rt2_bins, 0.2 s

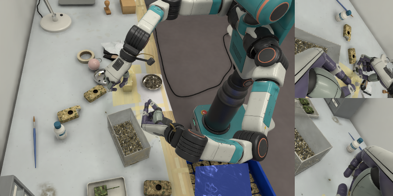R 679 180 875, 0 0 -100, 83 56 0, 1, tips 17 33 104, 18 63 105, 7 36 87, -8 31 78, -18 32 70. L 584 338 972, -4 -100 -4, -71 0 71, 0, tips 22 -40 122, 21 -54 121, 6 -29 83, -8 -25 78, -19 -28 75. Camera 713 802 1636, -15 -59 -79, -99 15 8

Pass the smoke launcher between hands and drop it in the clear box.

0 128 128 128 128 128 128 252 128 128 128 128 128 128 128 128 128 128 128 128 128 128 128 128 128 128 128 128 128 255 128 128 128 128 128 128 128 128 128 128 128 128 128 128 128
